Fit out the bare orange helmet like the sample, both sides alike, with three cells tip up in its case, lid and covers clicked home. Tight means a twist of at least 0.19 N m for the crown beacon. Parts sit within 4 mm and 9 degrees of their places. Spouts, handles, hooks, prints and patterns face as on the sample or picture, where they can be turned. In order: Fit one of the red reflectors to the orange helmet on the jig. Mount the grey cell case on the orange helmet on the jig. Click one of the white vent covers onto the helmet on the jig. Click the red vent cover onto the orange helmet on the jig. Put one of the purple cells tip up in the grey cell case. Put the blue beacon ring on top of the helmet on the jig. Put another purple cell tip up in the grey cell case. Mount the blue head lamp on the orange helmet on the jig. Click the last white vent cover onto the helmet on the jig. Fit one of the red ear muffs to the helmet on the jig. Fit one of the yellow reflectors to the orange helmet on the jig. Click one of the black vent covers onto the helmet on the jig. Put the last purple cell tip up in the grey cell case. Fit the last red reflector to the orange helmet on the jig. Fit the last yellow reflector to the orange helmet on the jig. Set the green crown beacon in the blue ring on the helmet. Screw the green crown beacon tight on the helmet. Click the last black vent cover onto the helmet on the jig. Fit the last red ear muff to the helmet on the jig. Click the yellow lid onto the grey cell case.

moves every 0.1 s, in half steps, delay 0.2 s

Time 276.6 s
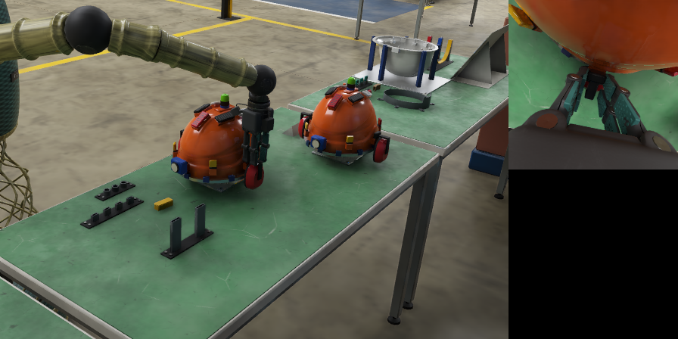C525 R510680666498600499567502575028e403585628

R500524500491500508500
R501524504495498503500
R496524501505500491500
R497524497501500496500
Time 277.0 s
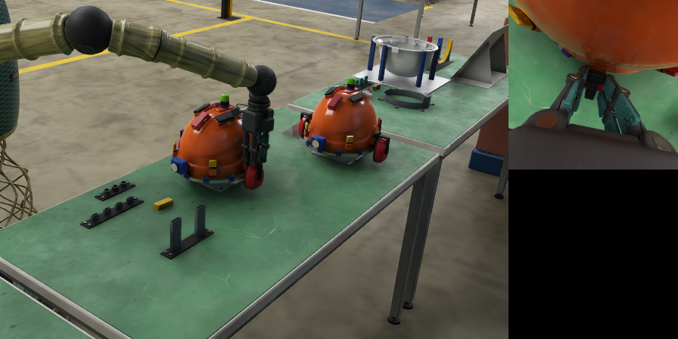C525 R510681666498600499566502575028e403585628

R500524500491500508500
R499524504495498503500
R496524501505500491500
R495524496504500493500
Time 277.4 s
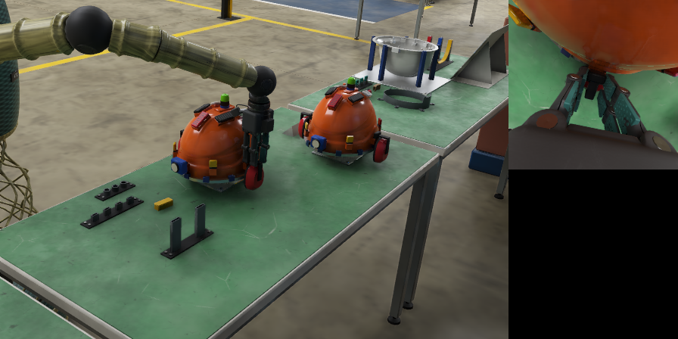C525 R510681666499600499567502575028e403585627

R498522499497500503500
hold
hold
hold
